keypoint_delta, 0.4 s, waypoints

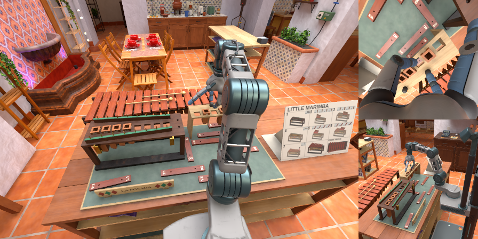R 178 454 608, 0 100 0, -14 0 99, 42, tips 0 -16 157, 126 0 136, 0 45 157, -126 0 136. Base. Head -8 43. Camera 723, 0 68 73, 100 0 0

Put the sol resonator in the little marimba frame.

R553528514499500501499500501t500499500i500500500m500499500r500500500 B500500500
